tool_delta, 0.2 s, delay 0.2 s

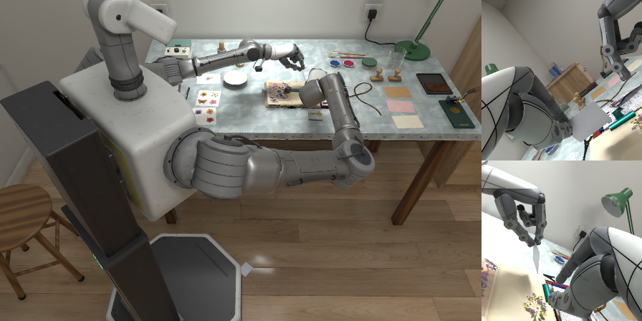R 273 824 1121, 8 85 51, 36 -50 79, 6, tips 16 35 135, 17 66 136, 7 47 80, -11 43 71. L 244 817 1248, 64 76 10, -77 64 1, 0, tips 18 -46 133, 18 -59 136, 7 -47 72, -11 -45 64. Camera 1666, 0 75 67, 100 0 0

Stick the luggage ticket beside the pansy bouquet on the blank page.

R500500500500500500501t499500500i500502500m500500500r500500500 L500501499t501499499i501504499m500500500r500500499
